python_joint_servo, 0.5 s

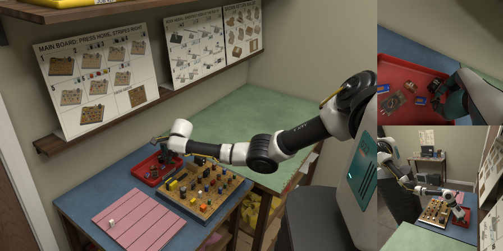R joints 28 23 55 -6 -57 48, 536 -523 6, 0 0 -100, 62 -79 0, 2, tips 15 33 124, 18 56 126, 7 45 62, -11 42 56, -22 42 51. Torso joints 402. Base. Camera 303 387 735, 13 -85 -52, -99 -16 1
arm.servo_j([0.494, 0.409, 0.954, -0.103, -0.998, 0.832])
arm.gripper.move(0.002)
arm.move_thumb(0.015, 0.033, 0.124)
arm.move_index(0.018, 0.056, 0.126)
arm.move_middle(0.007, 0.045, 0.062)
arm.move_ring(-0.011, 0.042, 0.056)
arm.move_little(-0.022, 0.042, 0.051)
torso.move(0.402)
base.move(0.000, 0.000, 0.000)

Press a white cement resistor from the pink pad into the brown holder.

arm.servo_j([0.480, 0.383, 1.089, -0.115, -1.111, 0.815])
arm.gripper.move(0.009)
arm.move_thumb(0.015, 0.030, 0.124)
arm.move_index(0.016, 0.063, 0.125)
arm.move_middle(0.007, 0.043, 0.071)
arm.move_ring(-0.010, 0.040, 0.064)
arm.move_little(-0.022, 0.040, 0.057)
